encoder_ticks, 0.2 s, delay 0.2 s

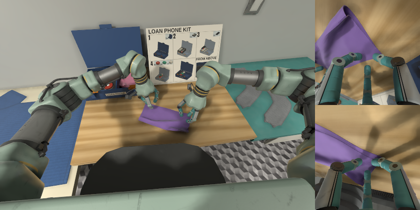R joints 81 47 -95 113 -113 88 -25, 409 -171 19, -15 21 -97, -45 -88 -13, 28, tips 0 -23 147, 18 9 145, -20 11 146. L joints 70 17 -74 85 -132 107 95, 502 1 21, -11 -23 -97, 43 87 -26, 31, tips 0 23 147, 20 -12 147, -20 -12 147. Torso joints 377. Base. Head -4 53. Camera 99 -6 543, 60 -4 -80, -7 -100 0
2967,2580,965,3337,757,3047,1766,28,0,-23,147,18,9,145,-20,11,146,2845,2238,1200,3015,541,3260,3129,31,0,23,147,20,-12,147,-20,-12,147,377,0,0,2048,2003,2652

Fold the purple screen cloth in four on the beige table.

3006,2561,973,3337,758,3090,1808,36,0,-23,147,27,18,149,-20,12,147,2877,2248,1189,3091,541,3298,3150,34,0,29,149,21,-12,147,-20,-12,147,377,0,0,2048,2002,2652
